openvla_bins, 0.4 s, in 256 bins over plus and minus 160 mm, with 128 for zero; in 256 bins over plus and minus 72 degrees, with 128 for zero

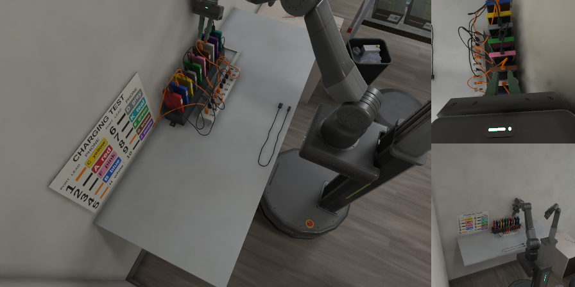R -49 -439 1094, -21 80 57, -91 -37 19, 20. Base. Camera 991, 0 -46 -89

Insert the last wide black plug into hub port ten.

156 94 85 147 135 124 46 128 128 128
